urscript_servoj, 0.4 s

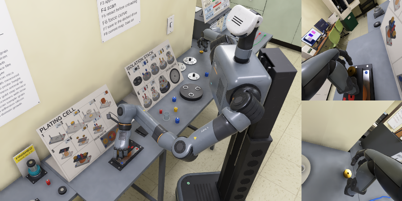R joints -41 51 47 49 69 -38 -1, -41 -883 36, 0 0 -100, 25 -97 0, 24, tips 17 19 108, 26 74 109, 6 44 75, -13 40 67. L joints 47 17 -60 76 22 -113 133, 585 93 60, 0 0 -100, -21 -98 0, 22, tips 17 -20 108, 26 -73 109, 6 -44 75, -13 -40 67. Torso joints 755. Base. Camera 505 948 1167, -6 -74 -67, -100 8 0
servoj([-0.7140, 0.8864, 0.8159, 0.8604, 1.2030, -0.6654, -0.0152]) # right
rq_move(193) # right
set_thumb([0.017, 0.019, 0.108]) # right
set_index([0.026, 0.074, 0.109]) # right
set_middle([0.006, 0.044, 0.075]) # right
set_ring([-0.013, 0.040, 0.067]) # right
servoj([0.8197, 0.2891, -1.0454, 1.3224, 0.3847, -1.9741, 2.3136]) # left
rq_move(197) # left
set_thumb([0.017, -0.020, 0.108]) # left
set_index([0.026, -0.073, 0.109]) # left
set_middle([0.006, -0.044, 0.075]) # left
set_ring([-0.013, -0.040, 0.067]) # left
set_torso([0.755])
set_base([0.000, 0.000, 0.0000])

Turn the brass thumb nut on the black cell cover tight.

servoj([-0.7130, 0.8874, 0.8156, 0.8585, 1.2036, -0.6654, -0.0166]) # right
set_middle([0.006, 0.044, 0.074]) # right
set_ring([-0.013, 0.040, 0.066]) # right
servoj([0.8201, 0.2894, -1.0475, 1.3229, 0.3838, -1.9726, 2.3104]) # left
rq_move(217) # left
set_thumb([0.017, -0.025, 0.108]) # left
set_index([0.026, -0.068, 0.109]) # left
